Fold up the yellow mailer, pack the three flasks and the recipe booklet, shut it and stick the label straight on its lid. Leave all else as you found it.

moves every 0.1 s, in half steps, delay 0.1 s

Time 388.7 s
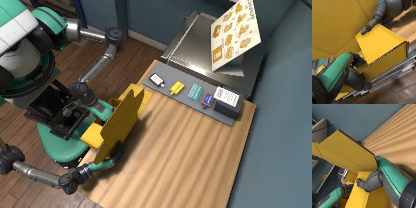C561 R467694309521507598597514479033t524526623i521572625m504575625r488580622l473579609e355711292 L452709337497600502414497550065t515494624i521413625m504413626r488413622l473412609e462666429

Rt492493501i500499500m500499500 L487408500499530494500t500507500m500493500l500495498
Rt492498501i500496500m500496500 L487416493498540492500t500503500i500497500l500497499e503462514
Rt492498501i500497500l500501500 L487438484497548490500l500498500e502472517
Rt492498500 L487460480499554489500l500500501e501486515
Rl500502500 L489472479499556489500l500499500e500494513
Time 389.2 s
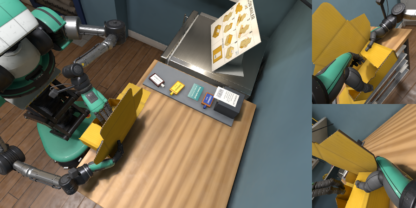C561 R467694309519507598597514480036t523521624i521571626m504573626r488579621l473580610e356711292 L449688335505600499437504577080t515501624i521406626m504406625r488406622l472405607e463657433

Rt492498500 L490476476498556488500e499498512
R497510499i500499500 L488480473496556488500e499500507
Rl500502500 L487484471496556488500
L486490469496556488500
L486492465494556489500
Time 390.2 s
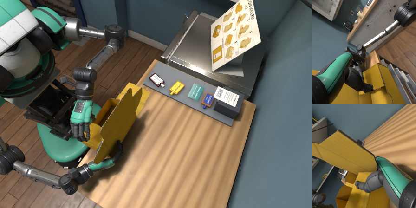C561 R467694309519507598597514480037t523520625i521570626m504573626r488579621l473585610e356711292 L441681318516596478534516593080t515501624i521406626m504406625r488406622l473406607e462661428

Rl500501500 L497502490497512499500e499498494
Rl500501500 L499500498500502500500e501494502
hold
Rl500501500 L500508500
L499534498500496500500
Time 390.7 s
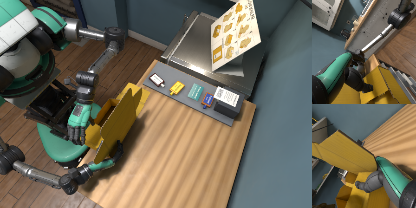C561 R467694309519507598597514480037t523519625i521570626m504573626r488579621l473587609e356711292 L440682314515595473547517586080t515501624i521406626m504406625r488406622l473406607e462662425

L495562496502492499500t500497500i500502500m500503500r500502500l500501500
L495568496507492496500t500495501m500501500
L499560498514496493500t501487501i500506501m500503500r500505500l500503501
L502550495516500492500t501496500i500503500m500504500r500503500
L501536493512500493500t501498500i500501500m500501500r500504500l499500500
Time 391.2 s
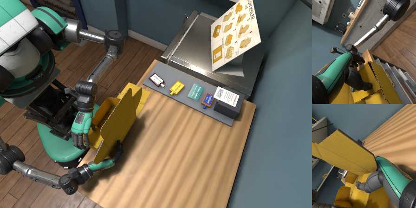C561 R467694309519507598597514480038t519518625i521570626m504573626r488579621l473588609e356711292 L439697314519596481544509589069t515494625i521410626m504408625r488409622l474411609e461666424

L501530493511500494500t500489500i500506500m500504500r500504500l499501500
L501530493511500494500t501483499i499510500m500506500r500505500l499502500
L501526493t501482498i499510499m500506499l499500499
L500520491t500494499i500502499m500502499l499498499
Rl500501500 L500518491t499496499i500505499m500507499r500506500l499502498
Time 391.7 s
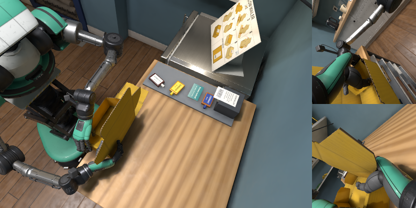C561 R467694309519507598597514480038t519518625i521570626m504572625r488579621l473588609e356711292 L439704312524597489544500590047t517480624i520421625m504415625r488415622l473417611e460666419

L499516489t499499500m500507500r500511500l499507498
R499502498 L499514489i500504500e498500492
R499494498l500502500 L499512489t499497500i500503500m500504500r500507500l499505499
R499488498 L499510489m500503500r500504500l500503500
R499486498 L498508492t500496499i500503500m500503500l500503500
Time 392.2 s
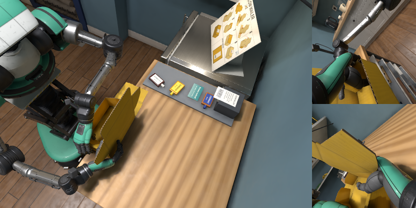C561 R467693309519507598597515480038t516518625i521570626m504572625r488579621l473589609e356711292 L439708310524597488544500590040t515479624i521425625m504423625r488426622l472424609e460667417

R500488500t500496500i500502500m500502500r500503500 L499504494t500496499i500503500m500503500r500503500l500503500
Rt500498500i500508500m500507500r500499500l499492500 L497504495t500496499l500503500
Rt500495500i500512500m500510500r500503500l499496500 L497502495t500495500i500503500m500502500r500502500
Rt500496500m500508500l499499499 L497500495t500494500i500503500m500502500r500502500
Rl500501499 L498498496t501493499i500504500m500503500r500502500l500502500
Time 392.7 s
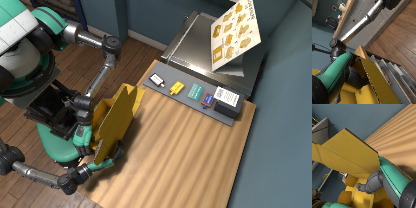C561 R467691309519507598597514480050t515514625i521579626m504579625r488581622l472584610e356710291 L438709308523597488544500590033t515476624i521428625m504427625r488430622l473428609e459668416

L498496496t501491498i500505499m500504500r500503500l500503500
Lt501490498i500507499m500504500l500503500
L498496496t500490498i500507499m500503500r500503500
Lt500491498i500507499m500503500l500502500
R500500500 L499498498t500491497i500508498m500504499r500503500l500503500
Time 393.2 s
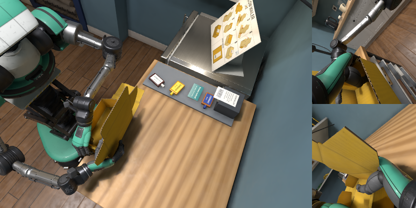C561 R467691309519507598597514480055t515512625i521582626m504582625r488582621l473584609e356710291 L438708307523596488544500590021t516468623i521433625m504432625r488434622l473432609e459667415

Lt500490497i500508498m500504499r500503500l500503500
Lt500489497i500509498m500504499
Lt501488497i500510498r500504499
Lt501486496m500504499l500501500
Lt501484495i499511497m500504499r500504499l500502500
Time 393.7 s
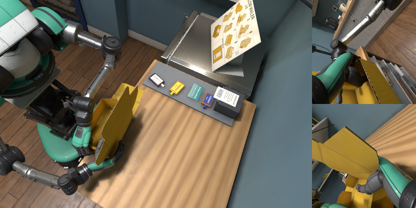C561 R467691309519506598597514480055t515512625i521582626m504582625r488582621l473584609e356710291 L438708307523596488544500590017t516467623i521435625m504435624r488436622l473435609e459667414

Lt501483495i499512497m500505499
Lt501482494i499513496m500505499r500504499l500502500
Lt501482493i500513496m500506498l500502500
Lt502481493i500514496m500506498r500504499l500502500
Li500514495r501504499l500502500
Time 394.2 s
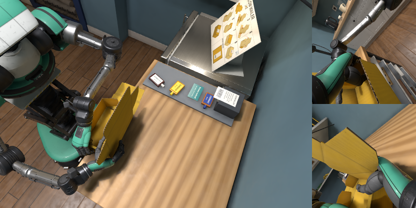C561 R467691309519507598597514480055t515512625i521582626m504582625r488582621l473584609e356710291 L438708307523597488544500590009t515462622i521438624m504438624r487439622l473438609e459667414

L500498500t502484494i499513496m500504499l500502500
Lt502483493i499514495m501505499r500503499l500502500
Lt502481492i499515495m501506499
Lt502480491i500516494m501507498l500502500
R498498501 L498498501t502479491
R496496502 L496496502i499516494l500502500
hold
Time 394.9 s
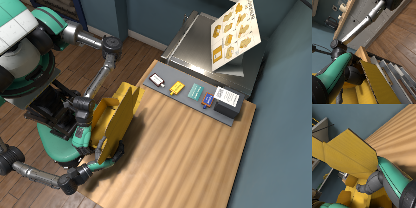C561 R467691309519507598597514480055t515512625i521582626m504582625r488582621l473584609e356711291 L438708307523597488544500590004t515460622i521441624m505441624r487442621l473441609e459667414

hold
Lt502477490i500517494m500508497l500501500
L500496500
L498494501
hold
hold
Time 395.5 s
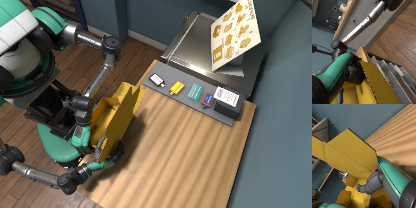C561 R466691309519507598597514480055t515512625i521582626m504582625r488582621l473584609e356711291 L437707307523597488544500590004t515460623i522441625m505442625r487442621l473443609e459667414

hold
L500498500
hold
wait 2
R502508504500488500500
R505516504500476500500
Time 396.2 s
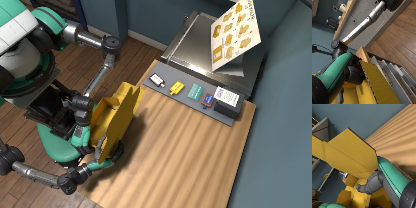C561 R466691309519507598597514480055t515512625i521582626m504582625r488582621l473584609e356711291 L438707307523597488544500590004t515460623i522442625m505442625r487442621l473443609e459667414

R504520503500480500500
R501520502 L500500500t502482493i499512495m500506497
R498524501t496502500 L500504500t500494498i499504499m500502499r500501500
R499528498t493503500 L500506500t500501500i500499500m500499500r500499500l500499500
R501530497 L502504499t500501500m500498500r500498500l500498500
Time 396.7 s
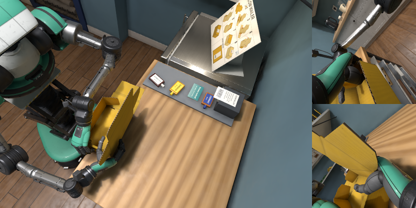C561 R466694310507507599599515492057t522509625i521582626m504582625r488582621l473584609e361709292 L437708307523596488544500590005t516461623i522441625m504442625r487443621l473443609e459667414

R504534498 Lt500501500i500498500m500498500r500497500l500497500
Rt485506499 Lt500502500i500498500m500498500r500497500l500497500
R504528498t482507499 Lt500506500i500495500m500495500r500494500l500493500
Rt479508499 Lt499509500i500495500m500495500r500494500l500492500
Rt478508499 Lm500496500l500492500
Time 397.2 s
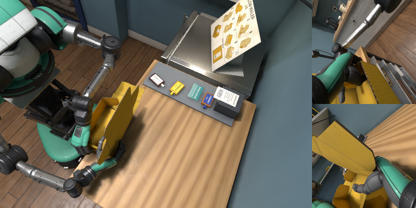C561 R466696310507509599598516491058t526508624i521582626m504582625r488582621l473584609e361709292 L437708307524596488544500590015t516466623i522436626m504437625r487437621l473437609e459667414

Rt477509499 Lt500505501m500498500r500497501
Rt478509498
Rt479509498
Rt481507498 Li499500500
hold
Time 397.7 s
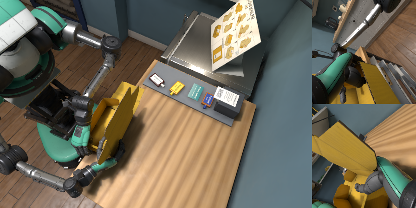C561 R466696310507510599598516491055t521512624i521582626m504582625r488582621l473584609e361708291 L437708307524596488544500590024t515473624i521434626m504434625r487433622l473431609e459667414

hold
hold
Rt482506499
hold
L506504494
L508504494
Rt483507498
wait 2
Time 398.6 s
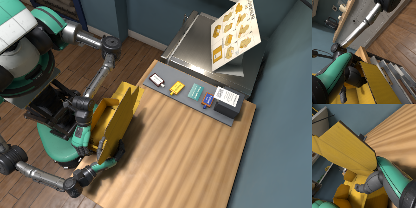C561 R466696310507510599598516491055t521512624i521582626m504582625r488582621l473584609e361708291 L438708307524596488544500590024t515473624i521434626m504434625r487433622l473431609e459668414

hold
R503498496 L504498495t500498500i500502500r500503500l499503500
R503472496t483505499 L503494494t500494499i500504499m500501500r500506500l499506500
R504474498t488504499 L502490495t500498500i500503500r500503500l500501500
R500486500 L499488498t500496500i500505500m500504500r500506500l500505500
Rt499500500 L497488499t500497500m500504500l500504500
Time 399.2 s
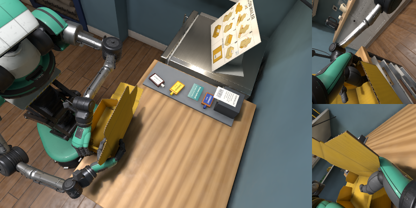C561 R467692310507508599598516492050t505516623i521582626m504582625r488582621l473584609e361708291 L438707306523597488544500590019t515470624i521437625m504435625r487437622l472434609e459667414

R498498501t501499500 L497488499t500496500i500506500m500504500r500506500l500505500
Rt507497501 L499490498t500496500i500506500m500504500l500505500
Rt510496501 L499492498t500496500m500504500
L500494500t500501500i500502499m500504500
R500500500500502500500t505498500 L501498502500502500500t500497499i500504499m499500500r500504500l500504500
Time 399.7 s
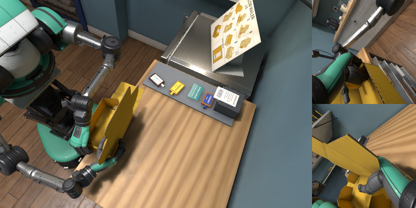C561 R467691310507507600599514492053t512513624i521582626m504582625r488582621l473584609e362708291 L438704306524596488544500590009t515466625i521443626m504441625r487443622l472442609e459666413

R499500498500510500500e482504496 L502500508500510500500t500490497i500507498m500500499
R502500495500520500500 L503500514500518500500t501483495i500509497m500501499
R502500495500524500500 L503500519500524500500t501483494i499510496m500503499
R501500497500522500500 L505500518501524502500t501488496i499508497m500502499
R499500498500514500500 L506500511t500497499i500504499m500499500
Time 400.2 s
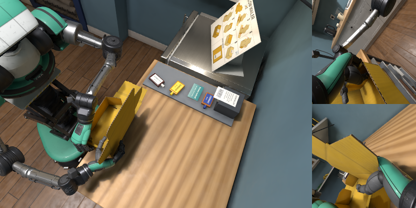C561 R468691309521507598597514478055t515512624i521582626m504582625r488583621l473584609e356710291 L439704309522596485556500583005t516463624i521443626m504443624r487446622l472445609e459667415

L502500504500504500500t500502500i500501500r500500499
L498500501502502499500t500503500i501500500m500497501r500499500l500498500
Lt499500500i500501499m500499500l500499500
L500500500t499500500i500500499m500499500l500498500
R501500502 Lt499503500i500497500m500496500r500496500l500496500
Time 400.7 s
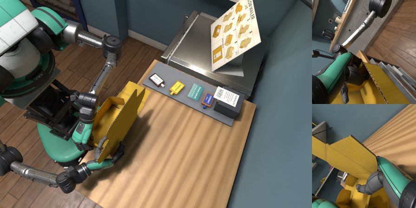C561 R468691309525507597596514474055t515512624i521582626m504582625r488583621l473584609e354711291 L439704310521597485560500580010t516466624i521442626m504441624r487446622l472444609e459667416

Lt499506500i499491500m500494501r500492499l499490500
R500500500 Lm500496501r500490500l499490500
Lt500502500i500496499l500493500
Lm500499500r500496500
Li500502500
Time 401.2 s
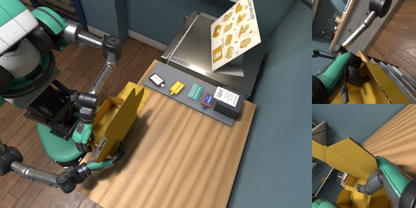C561 R468691309525507597596514474055t515512624i521582626m504582625r488583621l473584609e354711291 L439704309521597485560500580021t515471624i521434625m504436625r487436622l472433609e459667416

Li500501500
L498500501
L495498503
hold
hold
hold
